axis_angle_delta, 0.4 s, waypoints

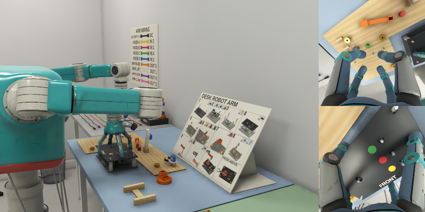R 345 13 46, 1 1 -100, -100 2 -1, 113, tips 0 -64 124, 87 0 116, 0 63 124, -87 0 116. L 445 219 142, 0 1 -100, 26 -96 -1, 36, tips 0 25 123, 24 0 123, 0 -24 123, -24 0 123. Base. Camera 5 -1112 450, 42 89 -19, 90 -43 -1

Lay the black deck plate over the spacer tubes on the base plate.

right position: 0.0 -0.1 -0.3; rotation: -0.97 -0.01 -0.26 0.7; gripper: 9.9; thumb: 0.0 3.0 0.0; index: -0.4 0.0 0.3; middle: 0.0 -4.3 -0.3; ring: 0.5 0.0 0.3
left position: 0.0 0.0 0.0; gripper: 3.6; thumb: 0.0 0.0 0.0; index: 0.0 0.0 0.0; middle: 0.0 0.0 0.0; ring: 0.0 0.0 0.0
base: 0.0 0.0 0.0
